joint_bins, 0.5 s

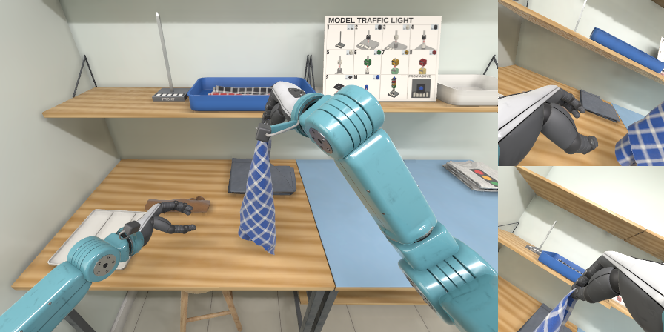R joints 63 12 -37 112 10 -82 48, 588 -39 1242, 58 30 -76, 79 1 61, 0, tips 13 41 125, 20 50 125, 3 49 125. L joints 20 37 -25 102 44 -27 71, 558 163 977, 32 -85 -41, -94 -35 0, 50, tips 15 -14 124, 21 -79 126, 4 -79 125. Torso joints 359. Base. Head 0 34. Camera 140 0 1433, 83 0 -56, 0 -100 0

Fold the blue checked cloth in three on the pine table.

130 134 130 126 145 139 114 0 128 128 128 128 128 128 128 128 128 128 128 128 128 128 128 128 133 128 128 128 128 128 128 128 128 128 128 128 128 128 128 128
